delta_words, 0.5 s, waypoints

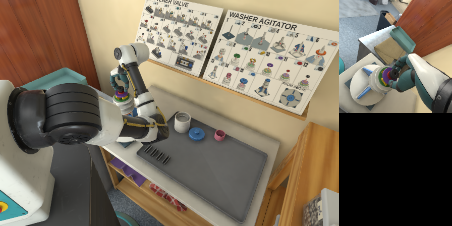R -212 537 738, 1 100 0, -92 1 39, 33, tips 15 23 124, 24 71 125, 6 72 125, -9 40 65, -21 39 58. Base. Camera 820, 2 68 73, 100 -3 0

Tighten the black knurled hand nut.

R left 1 up 1 away 1 ccw 12 close 5t500507500i500501500m500501500r500500501l501500501 B500500500
